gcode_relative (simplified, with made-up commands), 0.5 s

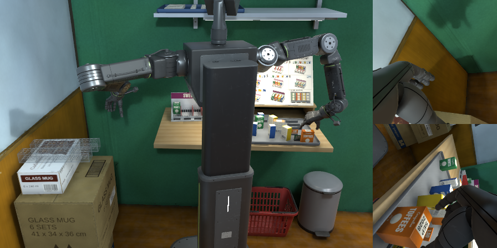R 141 -526 94, 48 -15 -87, 31 95 1, 48, tips 13 -2 105, 12 80 105, 5 36 62, -8 34 55, -18 33 50. L 341 428 182, 0 0 -100, -90 -43 0, 81, tips 13 10 103, 18 -89 104, 3 -90 105, -11 -90 102, -24 -88 86. Base. Camera -1270 405 802, 90 -19 -40, -20 -98 0

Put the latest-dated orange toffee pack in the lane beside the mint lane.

T1 G91 G1 X0.5 Y-0.8 Z-16.2 A-0.4 B-0.2 C0.5 S47.9
T2 G91 G1 X0.3 Y0.5 Z-0.3
